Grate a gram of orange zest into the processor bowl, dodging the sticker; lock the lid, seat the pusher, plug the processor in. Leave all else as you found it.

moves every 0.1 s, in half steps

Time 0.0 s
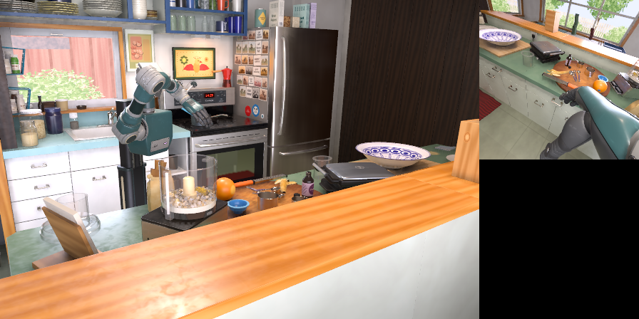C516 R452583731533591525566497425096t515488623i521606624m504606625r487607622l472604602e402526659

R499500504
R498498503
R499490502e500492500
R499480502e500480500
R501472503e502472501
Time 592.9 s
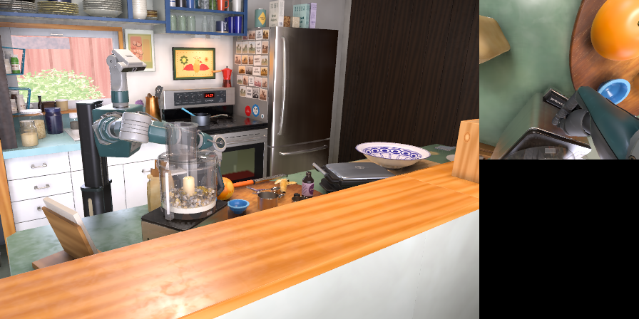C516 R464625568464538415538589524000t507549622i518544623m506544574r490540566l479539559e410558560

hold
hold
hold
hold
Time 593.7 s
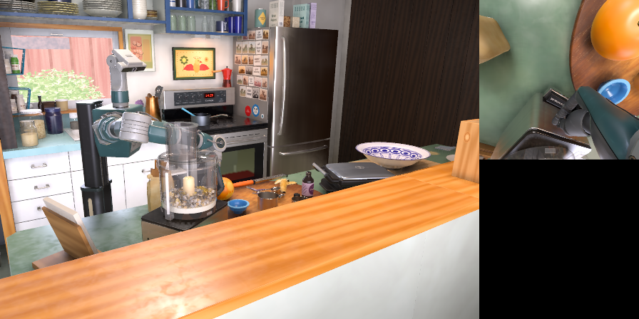C516 R464625568464538415538589524000t507549622i518544623m506544574r490540566l479539559e410558560

hold
hold
hold
hold
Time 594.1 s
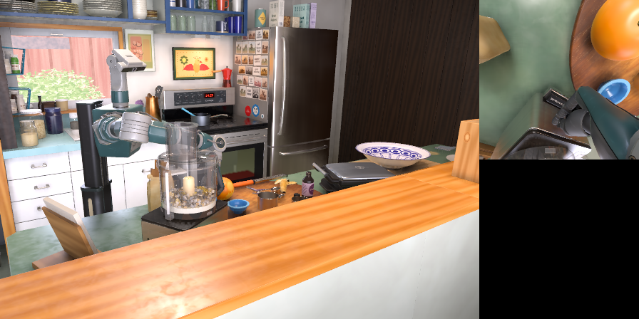C516 R464625568464538415538589524000t507549622i518544623m506544574r490540566l479539559e410558560

hold
hold
hold
hold
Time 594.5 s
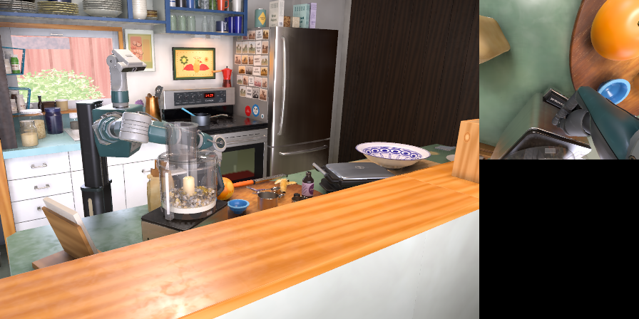C516 R464625568464538415538589524000t507549622i518544623m506544574r490540566l479539559e410558560

hold
hold
hold
hold
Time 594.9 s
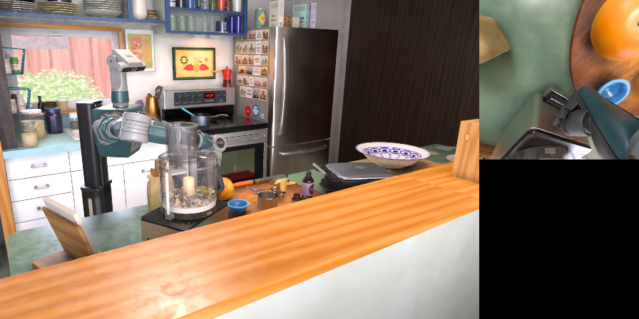C516 R464625568464538415538589524000t507549622i518544623m506544574r490540566l479539559e410558560

hold
hold
hold
hold
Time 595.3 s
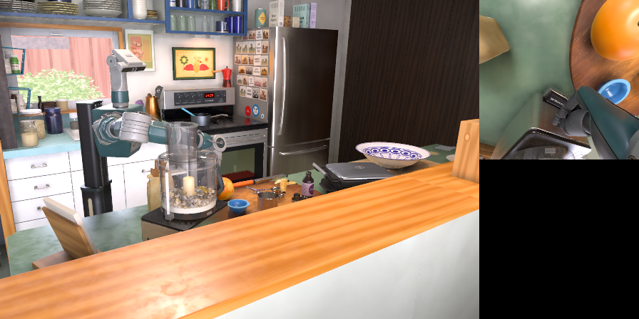C516 R464625568464538415538589524000t507549622i518544623m506544574r490540566l479539559e410558560

hold
hold
hold
hold
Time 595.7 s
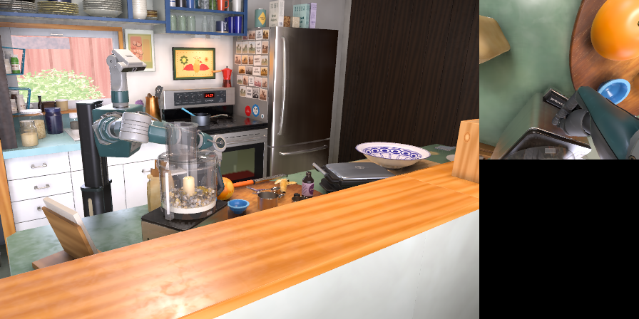C516 R464625568464538415538589524000t507549622i518544623m506544574r490540566l479539559e410558560

hold
hold
hold
hold
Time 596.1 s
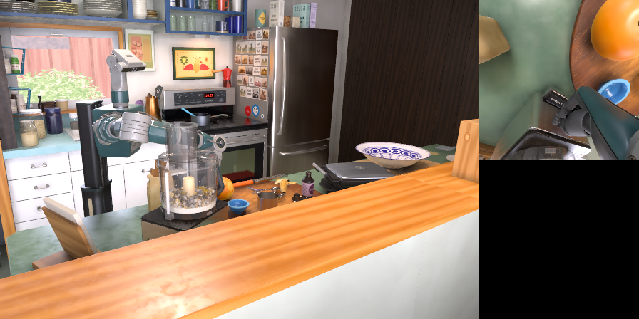C516 R464625568464538415538589524000t507549622i518544623m506544574r490540566l479539559e410558560

hold
hold
hold
hold
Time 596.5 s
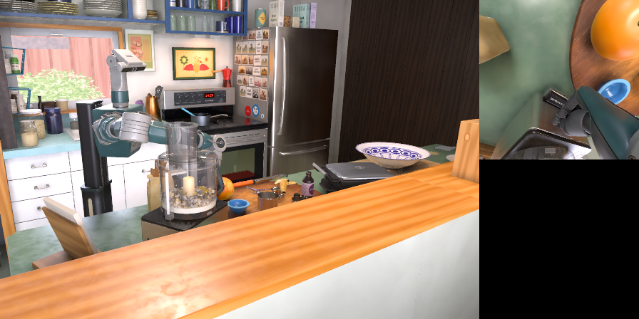C516 R464625568464538415538589524000t507549622i518544623m506544574r490540566l479539559e410558560

hold
hold
hold
hold
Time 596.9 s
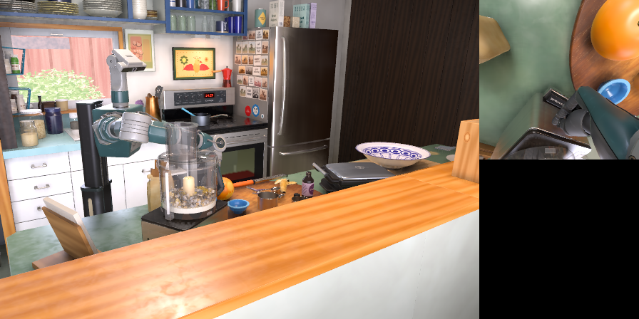C516 R464625568464538415538589524000t507549622i518544623m506544574r490540566l479539559e410558560

hold
hold
hold
hold
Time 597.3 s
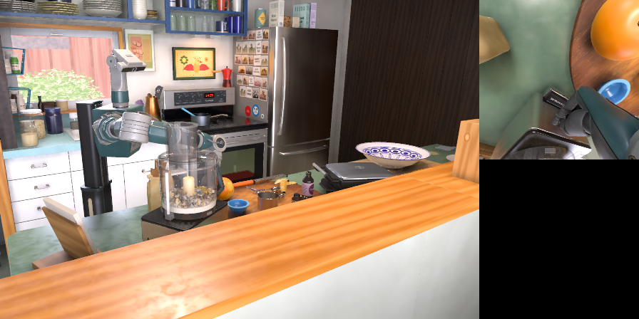C516 R464625568464538415538589524000t507549622i518544623m506544574r490540566l479539559e410558560

R503470514
R506442528
R506424535499502494500e504466512
R507416533499506490500e499462512
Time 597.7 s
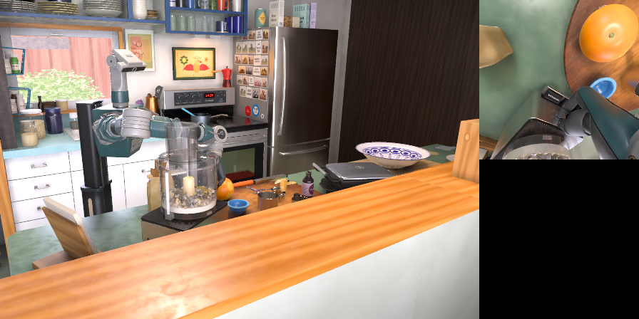C516 R465615573464538415539589523000t507549622i518544623m506544574r490540566l479539559e411554562

R504406529499512483500e493464507
R501398527499518476500e485462504
R499392526500520471500e482458505
R499392526498520470500e483456508
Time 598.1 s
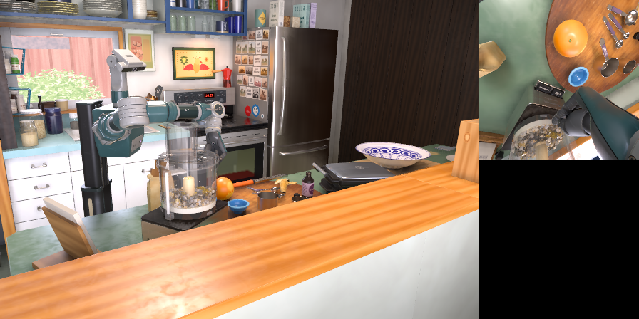C516 R466593578462545419557580518000t507549622i518544623m506544574r490540566l479539559e408545563

R497394519499522468500e476446511
R493400510499522468500e470448509
R489410498499520468500e465460503
R484420487499520468500e458464498
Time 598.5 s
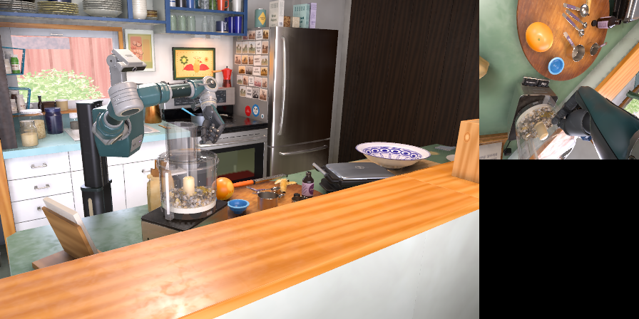C516 R465572581462554425576564508000t507549622i518544623m506544574r490540566l479539559e401534565

R479428477499522468500e453474491
R477434470499522468500e453488483
R474442463499520468500
R471446457499520468500
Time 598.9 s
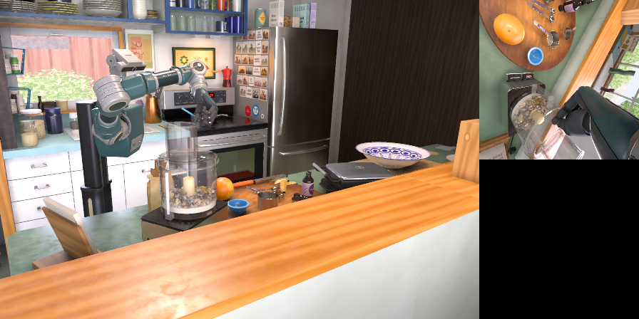C516 R460558574465564431590544494000t507549622i518544623m506544574r490540566l479539559e391531561

R468450450498522470500
R468454447498522470500
R466460443499520468500
R464462438498520467500
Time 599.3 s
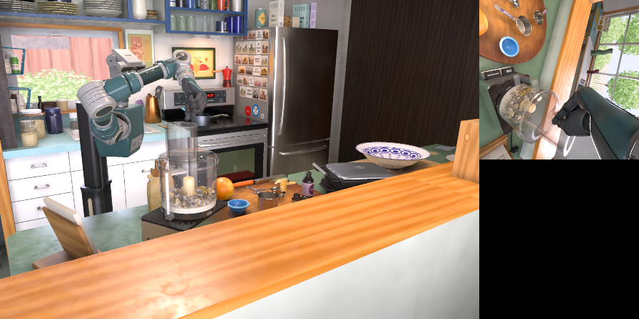C516 R454549564469570436595524481000t507549622i518544623m506544574r490540566l479539559e380535555

R464464435498522467500
R463466437499522468500
R463468437499520468500
R462470434498520470500
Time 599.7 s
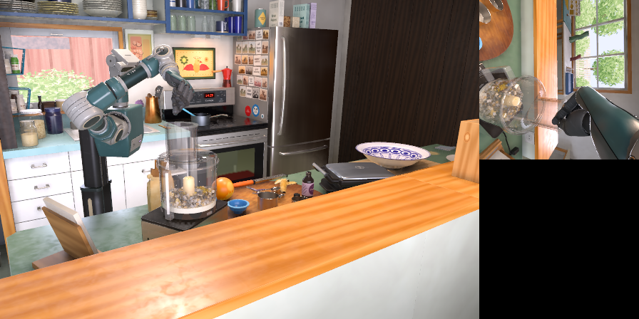C516 R446541547479578441593498464000t507549622i518544623m506544574r490540566l479539559e371544550

R463472432498522470500
R463476432501524469500t507495502e478550483
R464482431501524469500t507494502i498508502e481552485
R464490428502526472500e482548488
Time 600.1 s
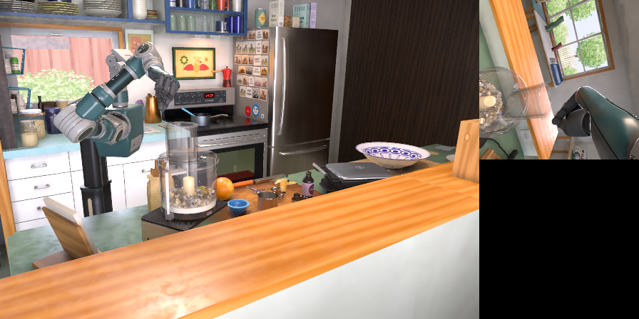C516 R438537531487583445582478448000t507548622i518544623m506544574r490540566l479539559e366554546

R464496428503526473500t507489503i498514503
R464502428503526473500t507494503i498509503
R465510426505528474500t507489503i498514503
R466518425508530477500t508496502i499508502
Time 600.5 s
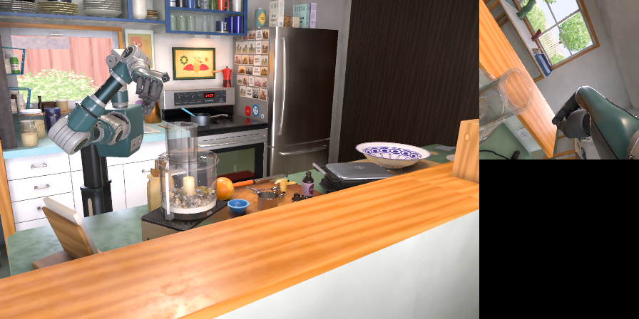C516 R431538515493587450564466431000t507546622i518545623m506544574r490540566l479539559e362562544

R469530424509530479500t507490502i498512502
R470540422511530481500t507495502i498508502
R473552422514530483500t507490502i498515503
R474562423516530484500t507495503i498510503
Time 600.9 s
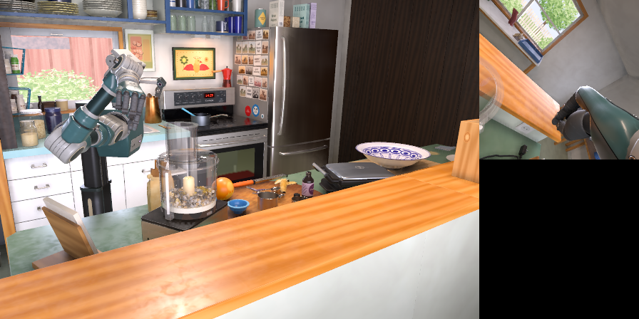C516 R425547497496592460541465416000t508545621i518544623m506544574r490540566l479539559e358569544

R476568424516530487500t507490503i499510501
R477572427518530488500t507495503i498512503
R477576430517530489500t507490502i498514502
R477578434514526493500t507493503i498514504
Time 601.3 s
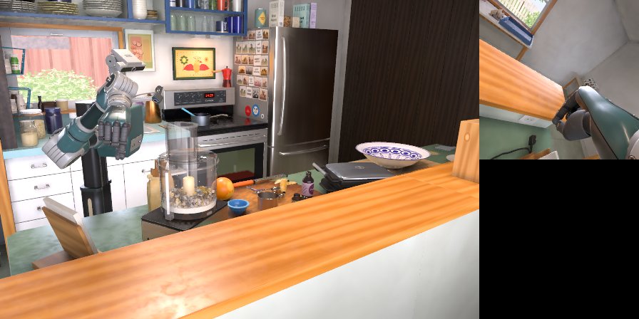C516 R420564481497596474518475405000t508544622i518545622m506544574r490540566l479539559e356573544

R478582442512522496500t506487503i497518504
R480586451513518499500t505495501i499508502
R482590462511514505500t501492500i499508500
R484592470509510508500t501499500i500501500
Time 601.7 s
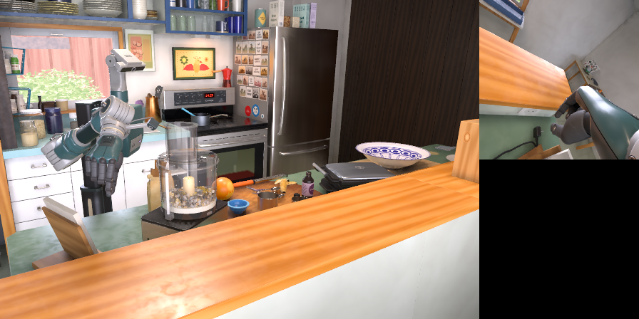C516 R416583469494599484504484401004t515533624i516560625m506544574r490540566l479539559e355575544

R484594477507506512500t500494500i499506500
R485596483506502516500t500498500i499502500
R487596487506500516500t500493500i499508500
R486594488506500516500t501498500i500502500
